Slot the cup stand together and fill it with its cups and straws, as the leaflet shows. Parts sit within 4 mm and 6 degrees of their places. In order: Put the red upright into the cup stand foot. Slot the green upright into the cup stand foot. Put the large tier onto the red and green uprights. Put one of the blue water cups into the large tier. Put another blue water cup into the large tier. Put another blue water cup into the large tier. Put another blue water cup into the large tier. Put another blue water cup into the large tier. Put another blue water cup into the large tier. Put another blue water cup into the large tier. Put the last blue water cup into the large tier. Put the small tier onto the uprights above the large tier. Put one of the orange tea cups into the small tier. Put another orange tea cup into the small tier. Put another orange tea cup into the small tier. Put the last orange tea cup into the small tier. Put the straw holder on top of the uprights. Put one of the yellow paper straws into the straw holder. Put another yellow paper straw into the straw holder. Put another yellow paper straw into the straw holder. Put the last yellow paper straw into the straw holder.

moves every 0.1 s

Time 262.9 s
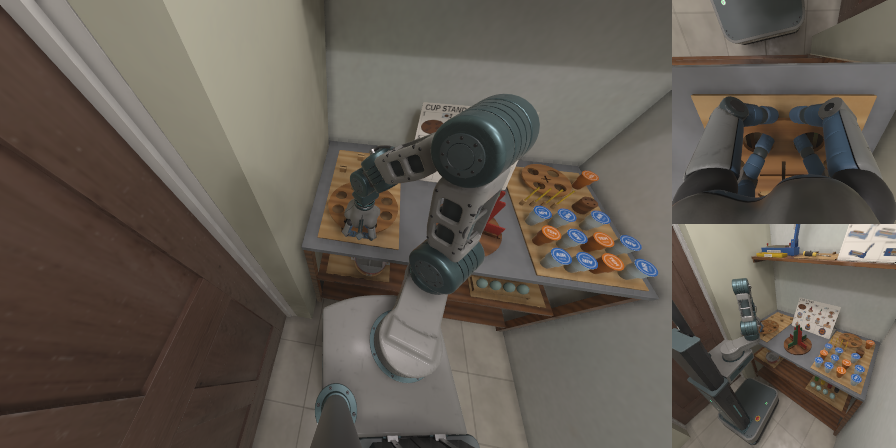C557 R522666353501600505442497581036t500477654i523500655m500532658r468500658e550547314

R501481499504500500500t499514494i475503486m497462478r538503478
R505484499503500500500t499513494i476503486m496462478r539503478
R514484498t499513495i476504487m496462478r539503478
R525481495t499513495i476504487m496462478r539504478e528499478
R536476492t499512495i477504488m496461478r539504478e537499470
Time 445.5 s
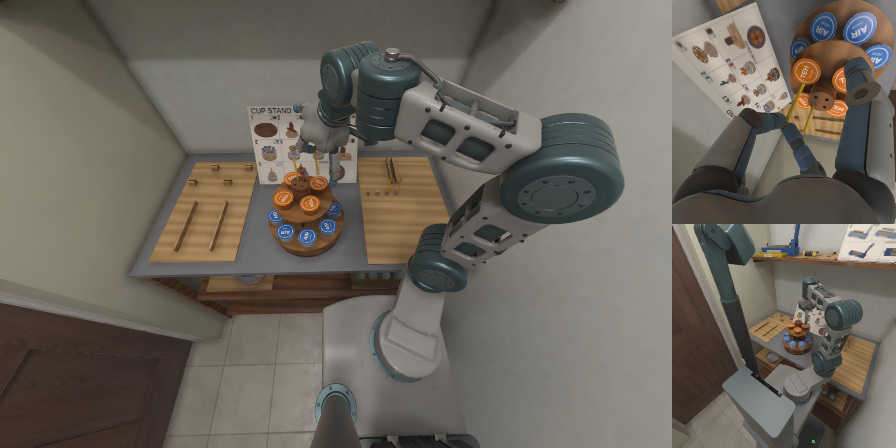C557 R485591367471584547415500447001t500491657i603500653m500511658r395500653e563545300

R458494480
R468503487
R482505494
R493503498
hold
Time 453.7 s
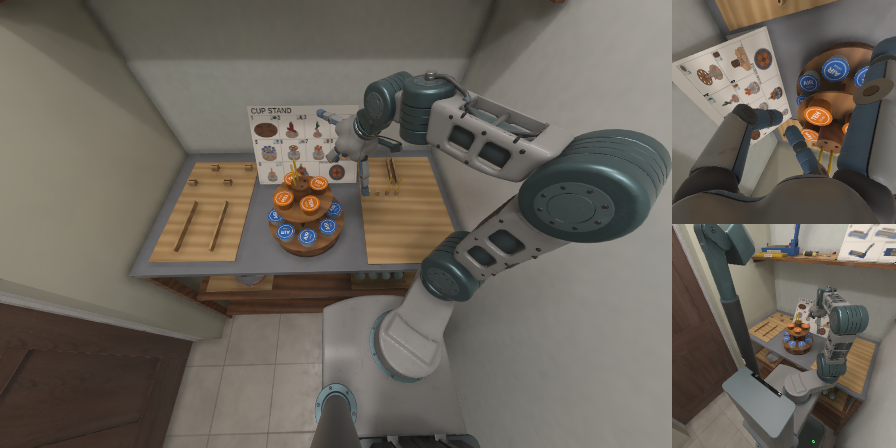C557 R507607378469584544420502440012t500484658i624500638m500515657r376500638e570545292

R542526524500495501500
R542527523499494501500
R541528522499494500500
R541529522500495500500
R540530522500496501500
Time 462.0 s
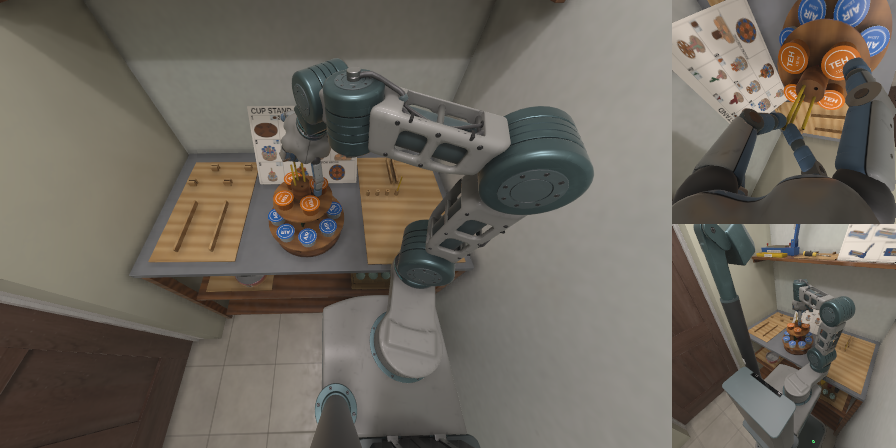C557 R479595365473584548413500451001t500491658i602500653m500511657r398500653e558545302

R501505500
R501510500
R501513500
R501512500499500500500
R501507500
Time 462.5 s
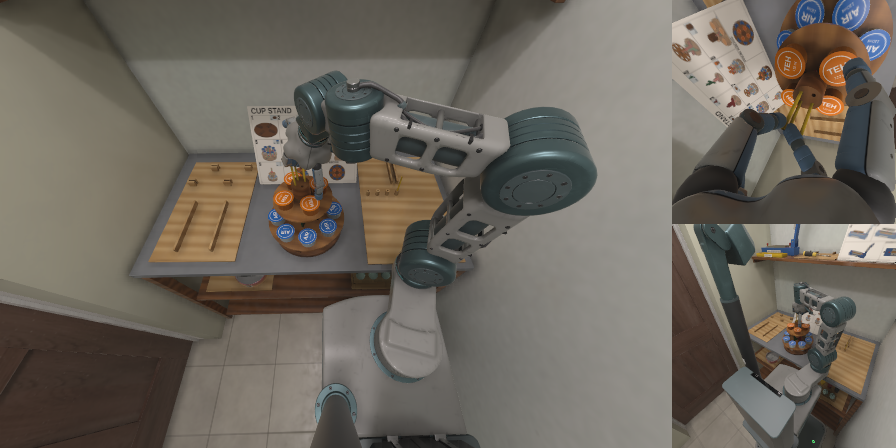C557 R479600365473584547413500451001t500491658i602500653m500511657r398500653e558545301

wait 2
R500500500t500504498m500494497
Rt500501499m500498499
Rt500499500m500501500
Rt500497500m500503500
Rt500495500m500505500
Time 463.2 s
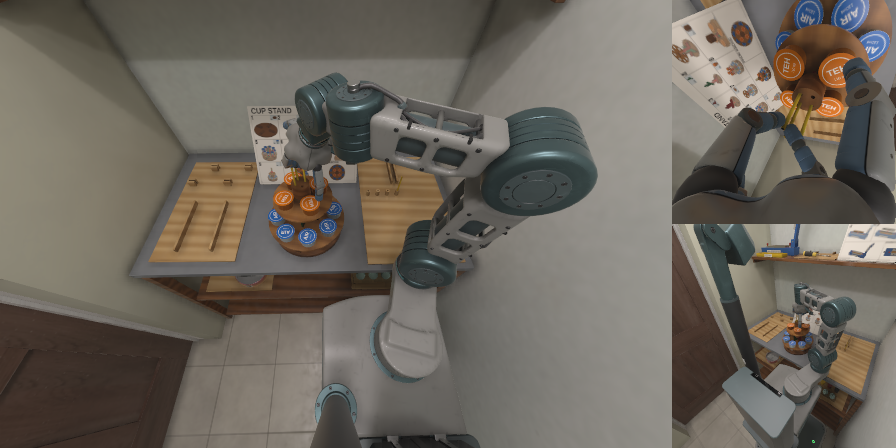C557 R479601365473584547413500451006t500489658i602500653m500513658r398500653e558545301

hold
Rt500496500i508500495m500501500r492500495
Ri515500491r485500491
Ri516500490r484500489
R500499500i510500493r486500490
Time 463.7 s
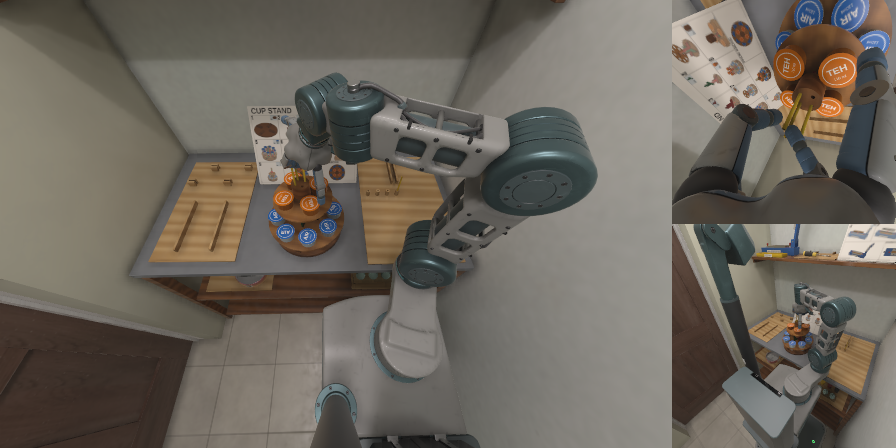C557 R479601365473584547413500451012t500484658i616500645m500515658r384500644e558545301

R500498500i509500493r491500493
R500494500i507500494
R500489500r497500498
R500481501t500501500
R501478501
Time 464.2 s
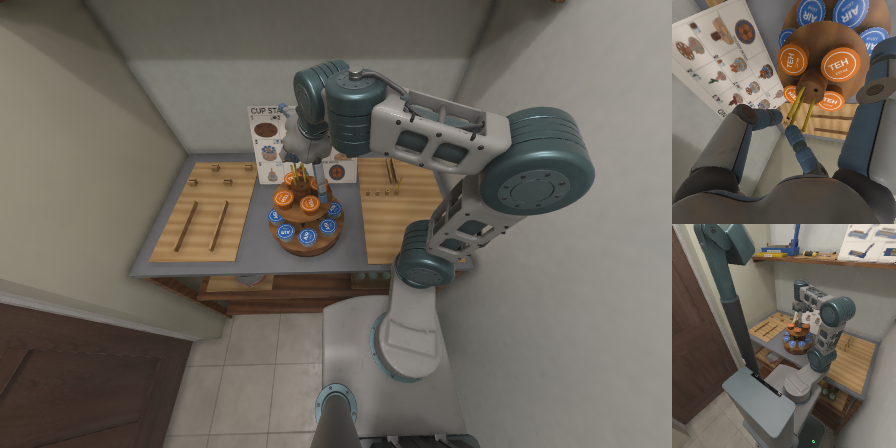C557 R479595365473584547413499450012t500484658i624500638m500515658r377500639e558545302

R506485503
R514497506
R527507512
R537512517
R544517519500499500500
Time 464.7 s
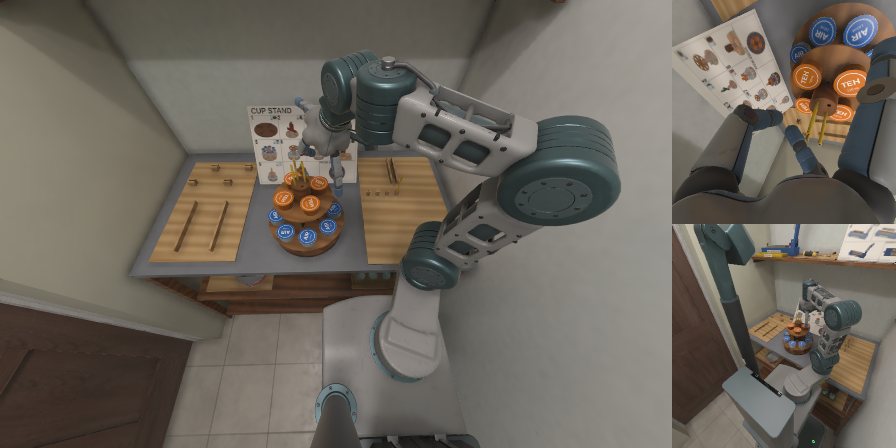C557 R491596371473584547413500451011t500485658i624500638m500515658r376500639e564545298

R546519520
R546521519
R545523519
R544524520500499500500
R544525520e507498497
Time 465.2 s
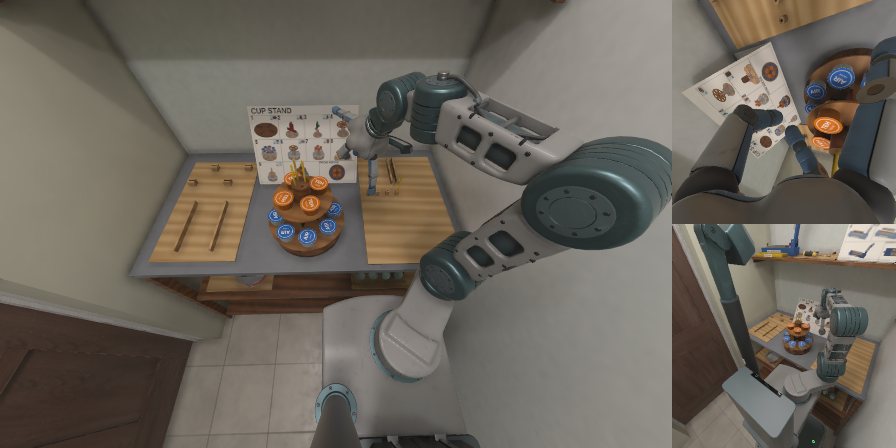C557 R515608381472584547414500449011t500485658i624500638m500515658r376500639e571545290

R544526519
R544527518
R542527519501499500500
R542529519
R543529518
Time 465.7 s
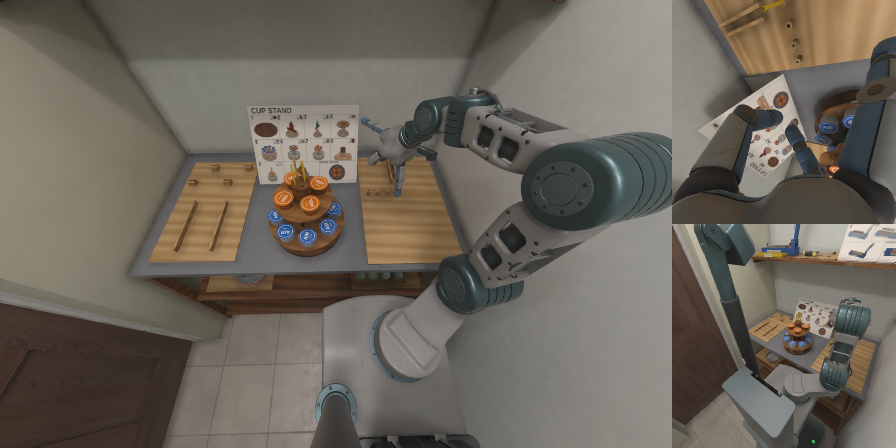C557 R537622391472584547415500448011t500485658i624500638m500515658r376500639e573545294

R542529518500500500500
R541530519
R540532518500499500500
R539533517
R536532516
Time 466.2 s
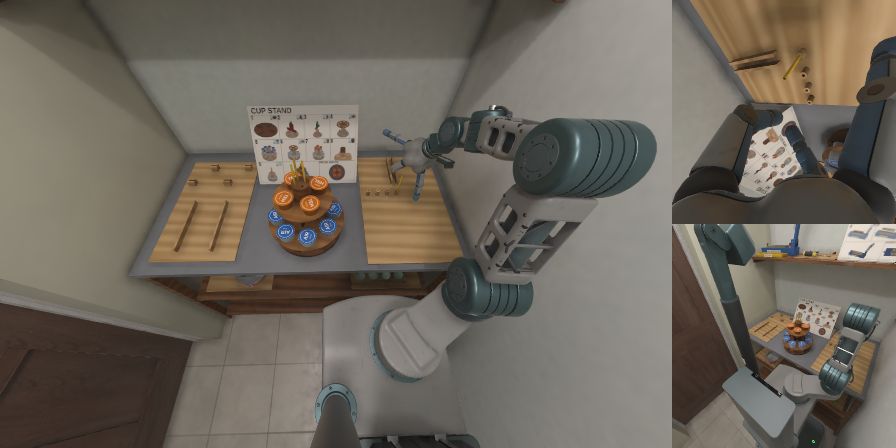C557 R558639401471584546415500447011t500485658i624500638m500515658r376500639e578548307

R528528512
R518523508
R509513504
hold
hold
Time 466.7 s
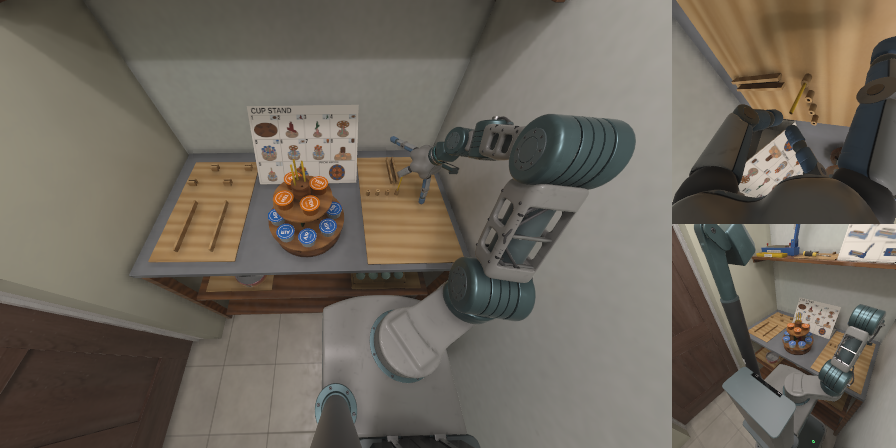C557 R564647404471584546415500447011t500485658i624500638m500515658r376500639e582552315

hold
hold
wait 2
R499508500t500498500m500502500
R499516500
R499519500
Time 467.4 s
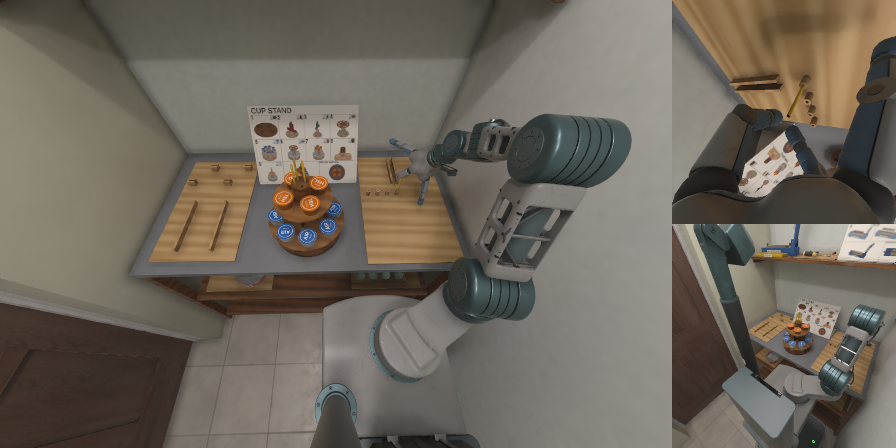C557 R564650404471584546415500447014t500483658i624500638m500516658r376500638e582553316

R500516500
R500509500
R500504500
hold
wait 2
Rt500506500m500495500
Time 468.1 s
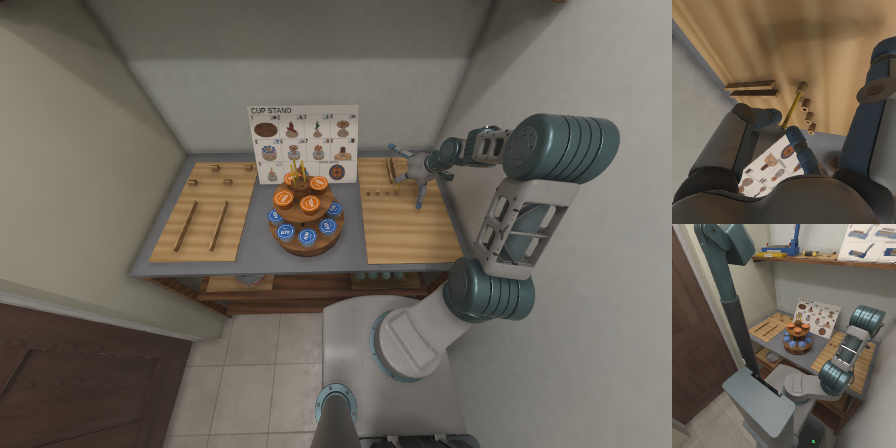C557 R564654404471584546415500447015t500483658i624500638m500517658r376500638e582554319

hold
Rt500506500m500494500
Rt500507499m500494499
Rm500494499
Rt500503498m500496498
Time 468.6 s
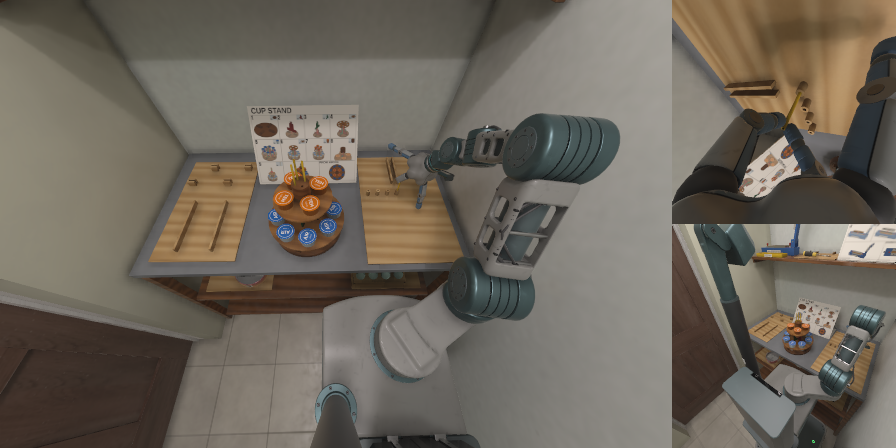C557 R564654404471584546415500447002t500491659i624500638m500512659r376500638e582554319

Rt500505496i496500504m500491494r503500502
Ri493500506r506500505
Rt500506497m500490495r507500506
Ri493500505m500491496r507500505
Ri493500505r507500505
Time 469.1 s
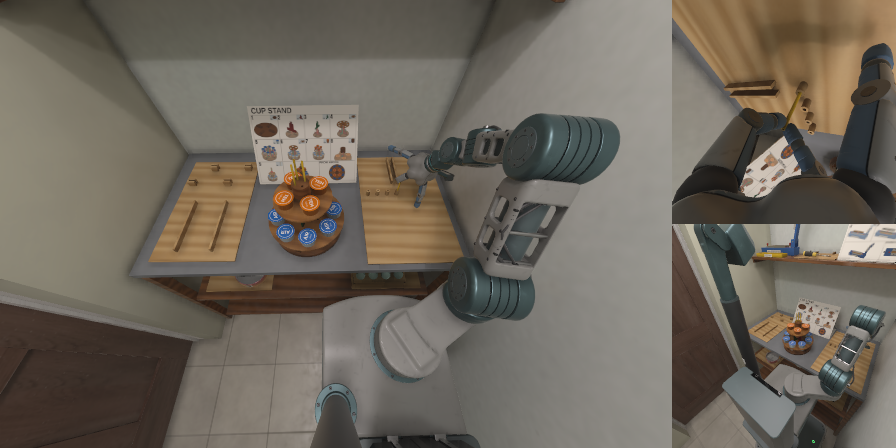C557 R564654404471584546415500447001t500491657i617500644m500511657r383500644e582554319

R500499500i493500505r507500505
R500495500i493500505r507500505
R500488500i493500505r507500505
R500483500i493500504r507500504
R500482500
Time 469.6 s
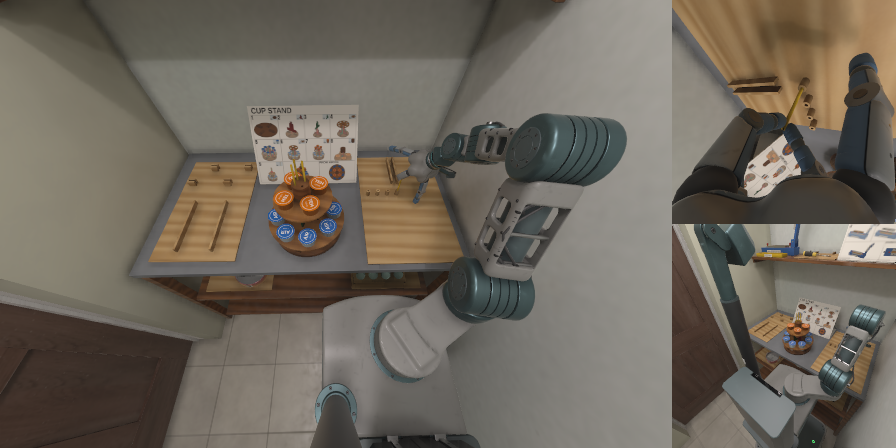C557 R564650404471584546415500447001t500491658i607500651m500511658r393500651e582553316

R495482498
R488481495i498500501r503500501
R478477489
R469472484
R463467480500501500500
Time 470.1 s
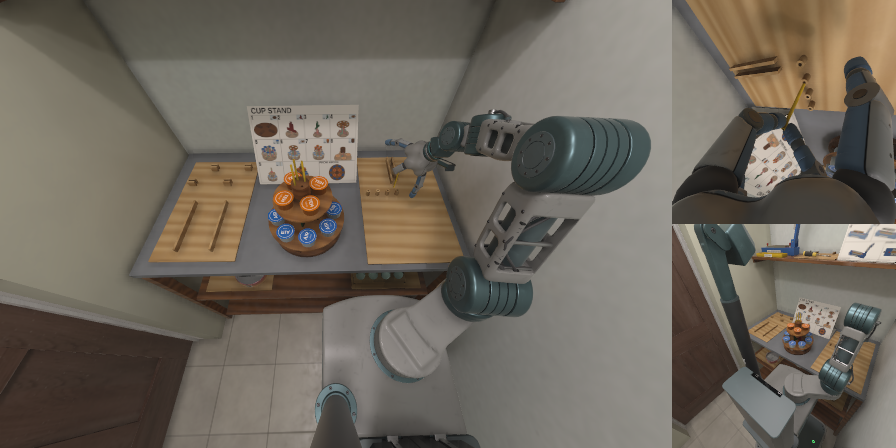C557 R556638400471584547415500447001t500491658i603500653m500511658r398500653e577548307

R461466477
R460467476
R460468476
R459468476499501500500
R458469475
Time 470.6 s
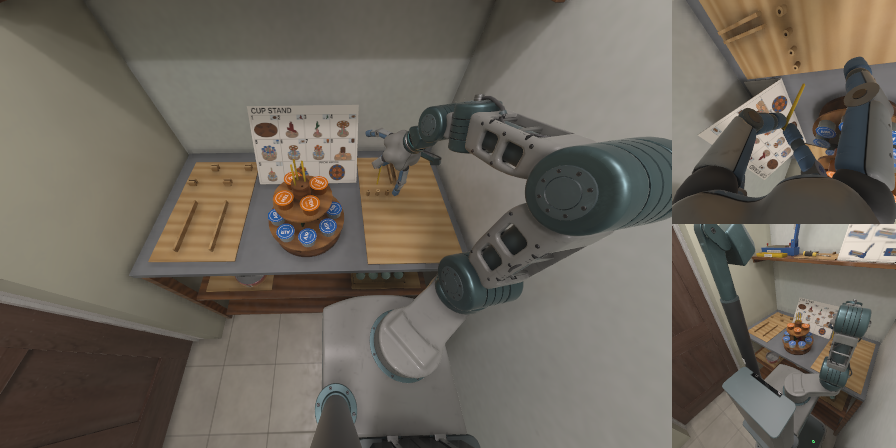C557 R535621387472584547414500449001t500491658i603500653m500511658r398500653e573545291

R458470475
R458470476500500500500
R457471477500501500500e506501499
R456472477
R455472478
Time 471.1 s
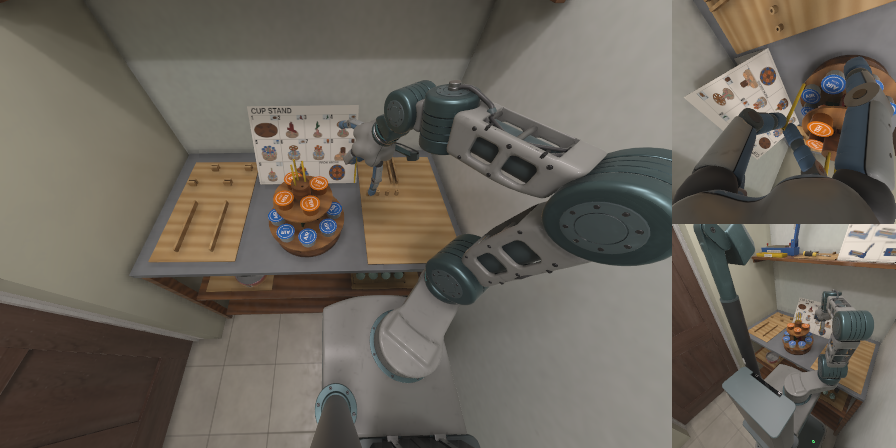C557 R513606374473584547413500450001t500491658i603500653m500511658r398500653e575546287

R454473479
R453475479500501500500
R452476480
R452479481
R453483484
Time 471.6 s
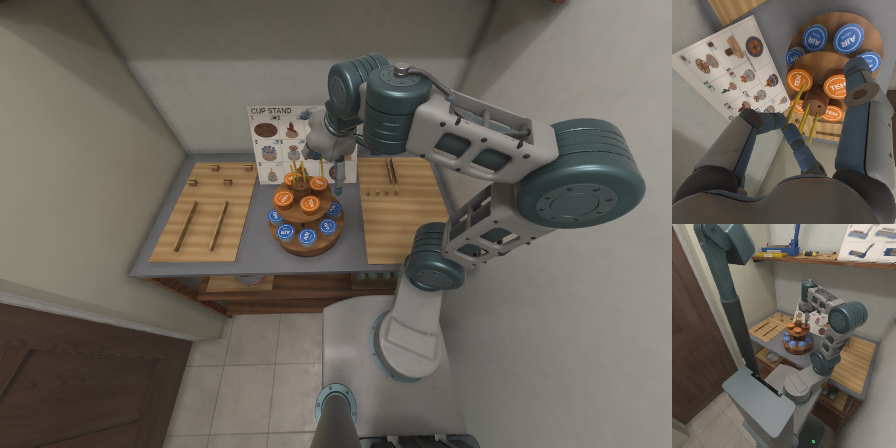C557 R489593363473584548413500451001t500491658i603500653m500511658r398500653e566546299

R461490487500500500500
R473500492
R486504497
R495503500
hold
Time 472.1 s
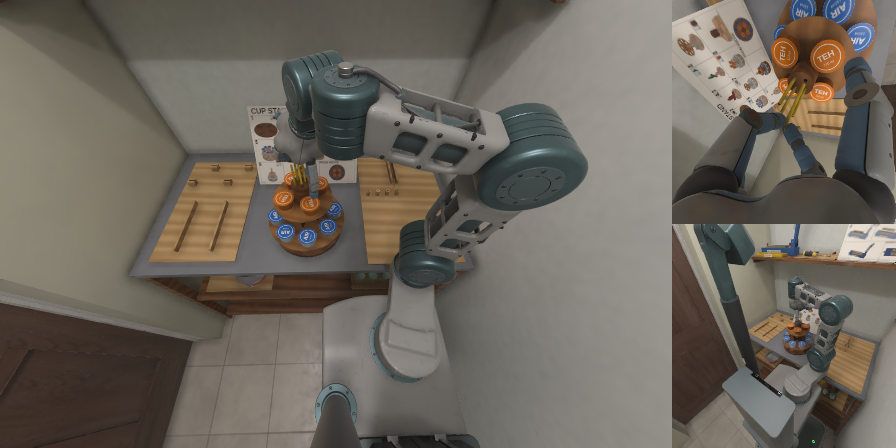C557 R477591359473584547413500451001t500491658i603500653m500511658r398500653e556545303

R501500500
R501500500
hold
hold
R501504501
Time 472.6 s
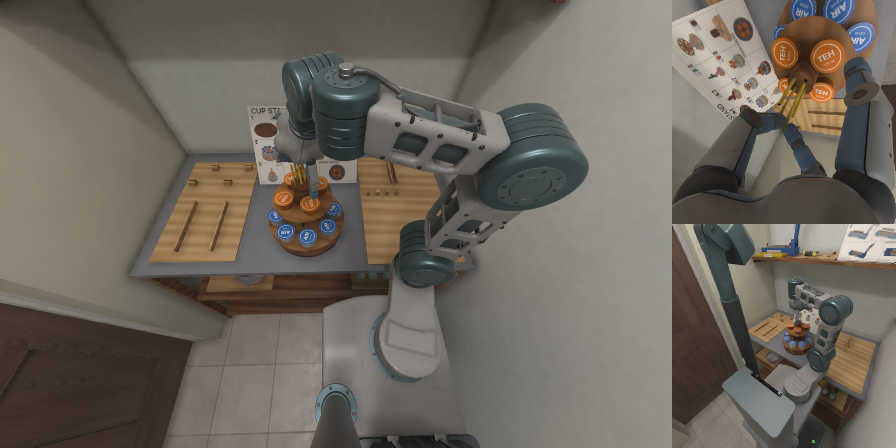C557 R477591359473584548413500451001t500491658i603500653m500511658r398500653e556545303

R502508501500500501500
R501508501
R500505500
R500502500
R500502500
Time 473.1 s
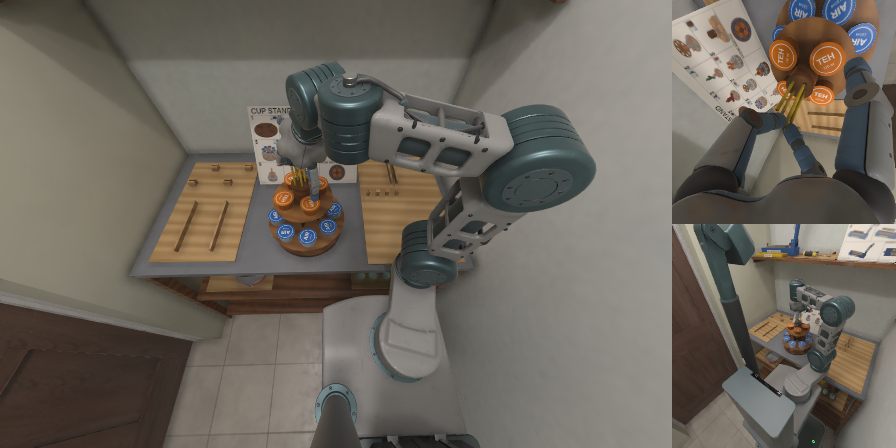C557 R477594360472584548413499451001t500491658i603500653m500511658r398500653e558545303

hold
R500502500
R500503500t500505498m500490495
R501503500
hold
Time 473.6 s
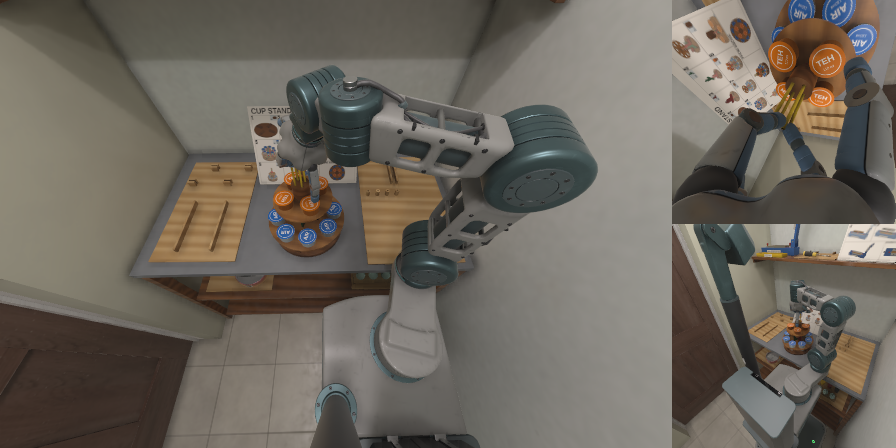C557 R477596360472584548413499451001t500490658i603500653m500511657r398500653e558545302

hold
hold
R500497499
R500494499
R499491499
R500491500
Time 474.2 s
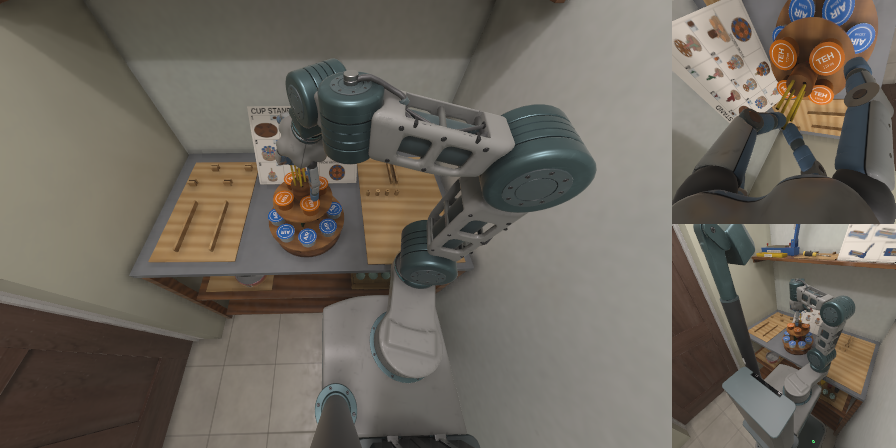C557 R477593359472584547413499451001t500490658i603500653m500511657r398500653e558545303

R500494500
hold
hold
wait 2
R500503500500500499500
R499505500500500498500
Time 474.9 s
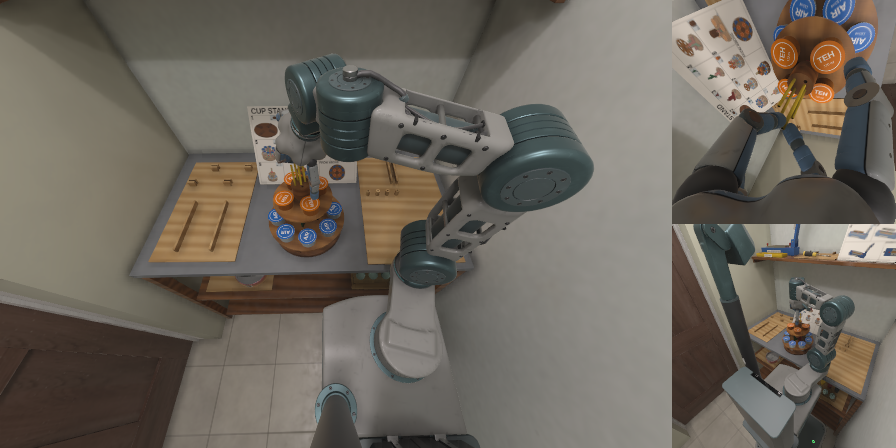C557 R477592359473584548413499451001t500490658i603500653m500511657r398500653e557545303

R499506500501500498500
R499504500
R500502500
hold
R501502500
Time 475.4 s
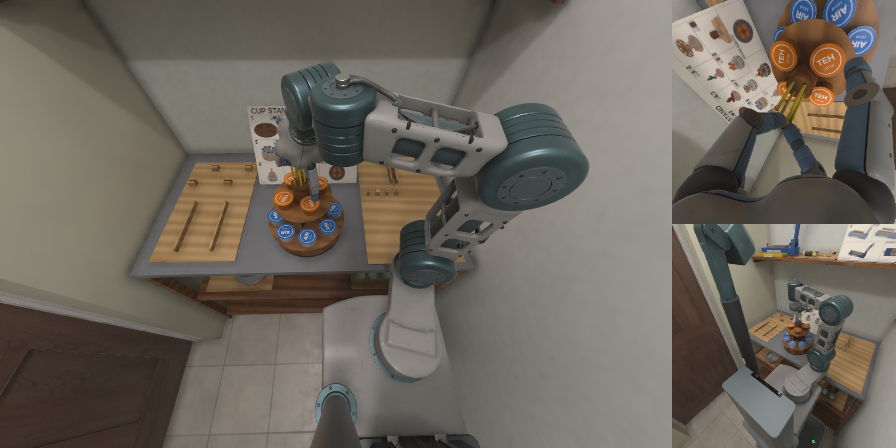C557 R477594359474584548413501451001t500490658i603500653m500511657r398500653e556545303

R501503500
R500503500
R500502500
hold
hold
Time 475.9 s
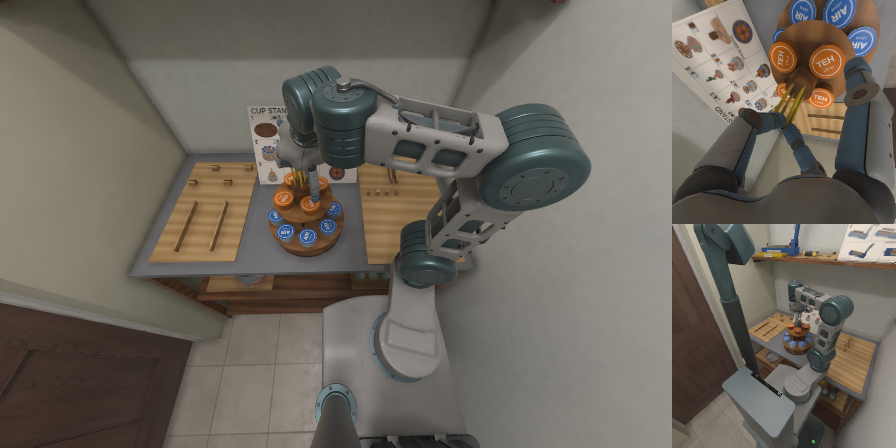C557 R477595359474584548413501451001t500490658i603500653m500511657r398500653e557545303

R500500500
hold
hold
R500505500
R500511500
R500513500
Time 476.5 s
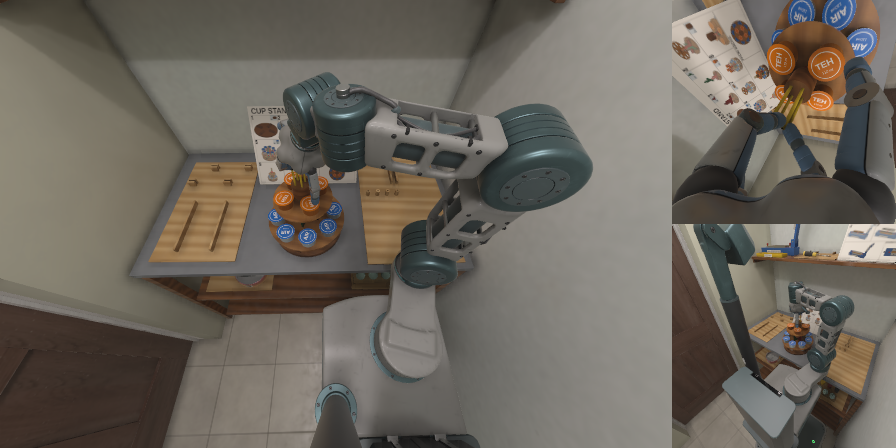C557 R477598359474584548413502451001t500490658i603500653m500511657r398500653e557545303

R500512500499500500500
hold
R501503500
hold
hold
